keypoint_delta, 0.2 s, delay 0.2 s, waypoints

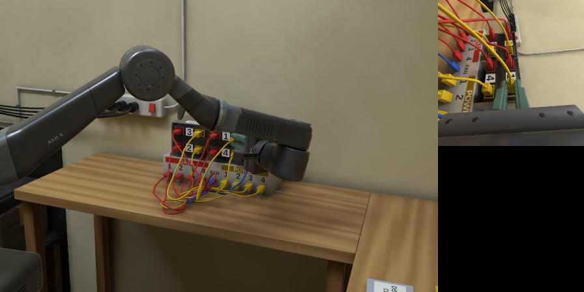R 53 340 1266, -50 0 86, 0 -100 0, 12. Camera 494, 1 27 96, 100 -2 0

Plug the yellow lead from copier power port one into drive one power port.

R501499509501487501501511500
